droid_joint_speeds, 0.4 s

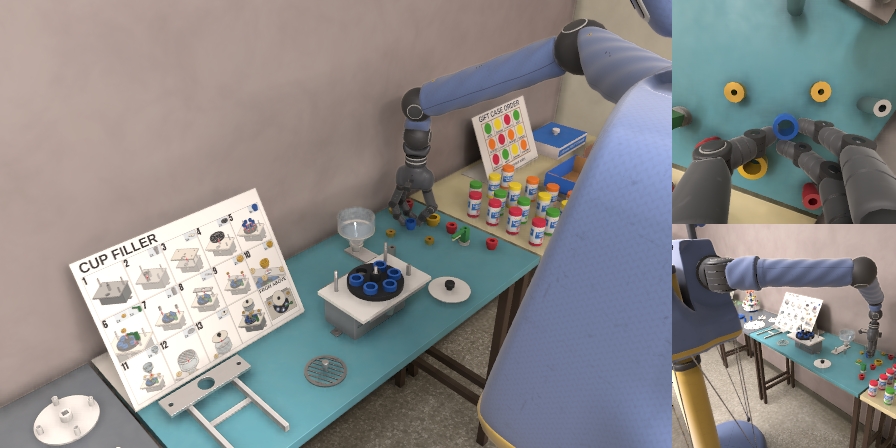R joints 91 48 -120 74 -62 8 97, 842 -532 41, 0 0 -100, 93 36 0, 10, tips 0 -20 176, 15 25 178, -15 1 174. Torso joints 801. Base. Camera -128 696 961, 62 -59 -52, -69 -72 -1

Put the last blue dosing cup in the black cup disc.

[0.29, 0.07, -0.01, 0.24, -0.21, 0.06, -0.28, 1.00, 0.000, 0.006, -0.002, 0.000, -0.005, -0.002, 0.000, -0.005, -0.002, 0.004, 0.000, 0.000, 0.000]
